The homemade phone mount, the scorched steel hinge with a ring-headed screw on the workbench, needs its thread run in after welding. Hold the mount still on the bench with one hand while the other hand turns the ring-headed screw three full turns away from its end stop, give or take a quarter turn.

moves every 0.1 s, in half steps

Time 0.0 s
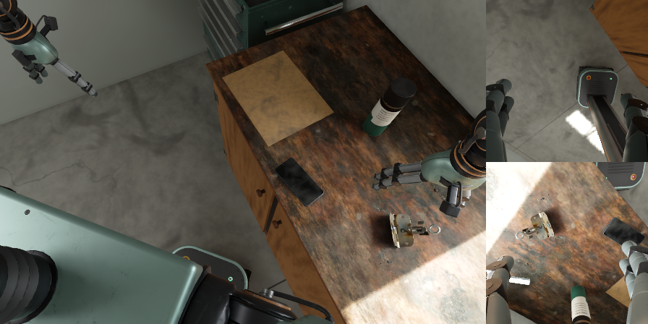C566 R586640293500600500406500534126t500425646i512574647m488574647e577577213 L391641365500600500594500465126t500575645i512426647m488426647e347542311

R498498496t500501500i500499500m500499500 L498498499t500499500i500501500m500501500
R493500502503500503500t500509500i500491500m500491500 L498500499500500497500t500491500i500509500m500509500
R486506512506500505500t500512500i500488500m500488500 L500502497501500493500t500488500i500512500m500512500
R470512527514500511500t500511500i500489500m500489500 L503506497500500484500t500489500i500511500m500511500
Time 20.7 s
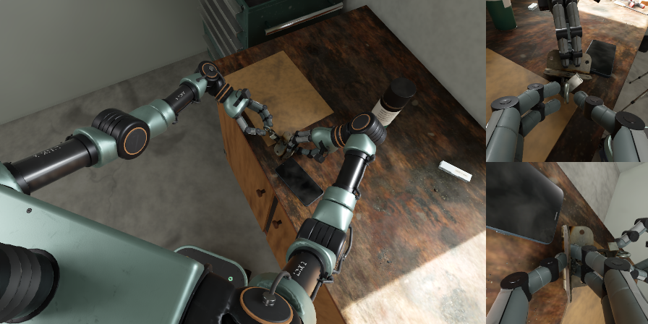C566 R538701349433572516437433539000t500494644i512507647m488506646e539660269 L516696364575546452448497415019t500519645i512482646m488483646e430642329

Li500497501
L497496497t500502500
hold
Lm500499500
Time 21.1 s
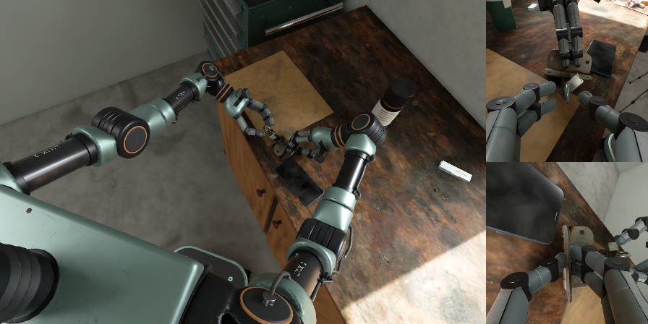C566 R538701349433572516437433539000t500494644i512507647m488506646e539660269 L516696364575546452448497415026t500522645i512479647m488479646e430641329

hold
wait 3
L495494493
hold
L495496493
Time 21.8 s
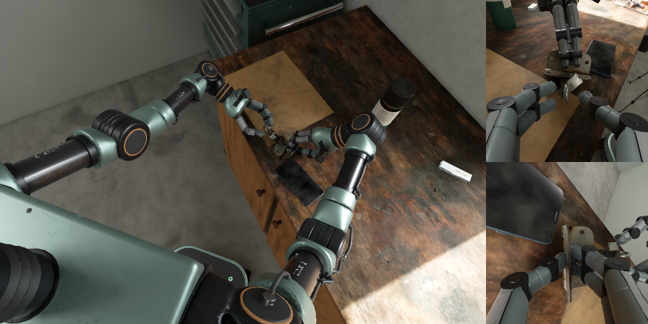C566 R538701349433572516437433539000t500494644i512507647m488506646e539660269 L515696364575546452448497415027t500523645i512479647m488479646e430643328

hold
hold
L500492497521512493500t500504500i500496499m500496500
L503488497543526485500
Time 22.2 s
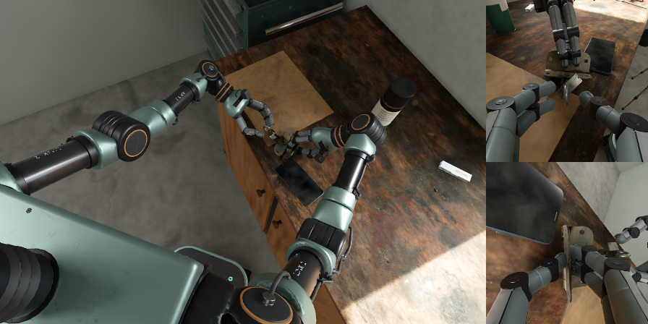C566 R538701349433572516437433539000t500494644i512507647m488506646e539660269 L516695364574548453443506418030t500524645i512477646m488477646e430643328

L501488496563542469500t500503500i500497500
L497494495578552455500
L495496496584558447500
L495498496586560444500
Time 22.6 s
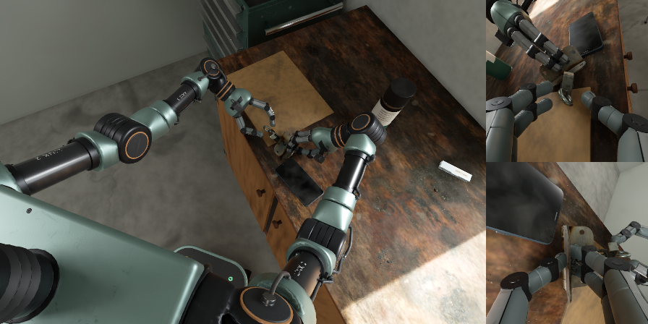C566 R538701349433572516437433539000t500494644i512507647m488506646e539660269 L516695364572550453432562461034t500526645i512475647m488475646e431644327

L497496497586560444500
L497498497586560444500
L497498497586560444500
L495498496586560444500
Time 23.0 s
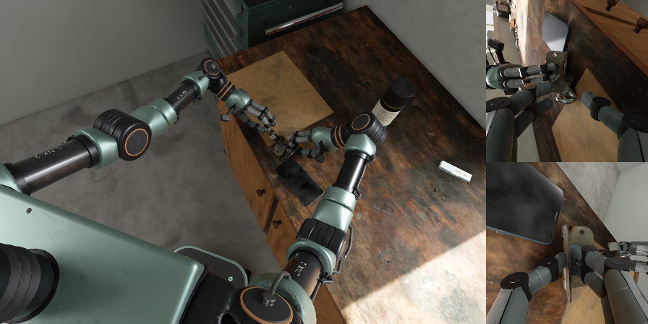C566 R538701349433572516437433539000t500494644i512507647m488506646e539660269 L516695364573550452462587533034t500526645i512475647m488475646e431642328

L495496496588560445500
L495498496588560445500
L495498496589560443500
L497496497588562442500
